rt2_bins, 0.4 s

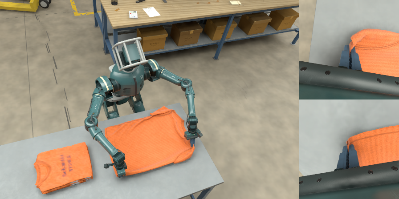R 611 -381 844, 12 -2 -99, -97 20 -12, 3. L 689 187 869, 43 -10 -90, -26 -97 -2, 3. Base. Camera 1178 -677 2407, -50 41 -76, 54 84 9

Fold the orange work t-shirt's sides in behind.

0 116 131 146 125 110 128 252 114 131 150 127 133 134 254 128 128 128
